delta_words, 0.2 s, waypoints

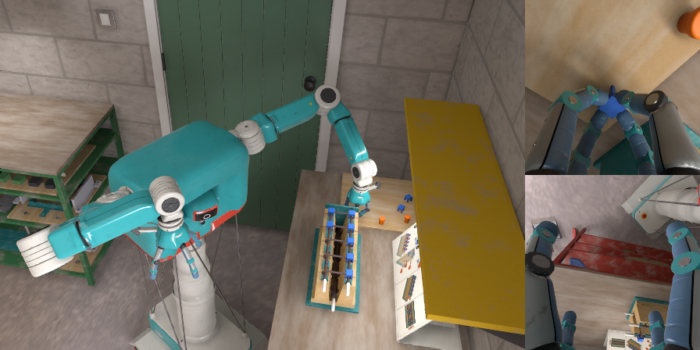R -205 919 810, 0 100 1, 68 -1 73, 126, tips 0 -73 123, 72 0 123, 0 72 123, -72 0 123. L 374 1245 1332, 0 100 1, 97 0 -26, 17, tips 0 15 124, 15 0 123, 0 -15 124, -15 0 123. Base. Camera 1287, 1 62 78, 100 -1 0

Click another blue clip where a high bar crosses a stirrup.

R right 0 tipnear 1r500500500 L left 23 up 91 near 11 tipnear 5 ccw 1 tipright 5 close 14t500489495i486500493m500517492r512500494 B500500500
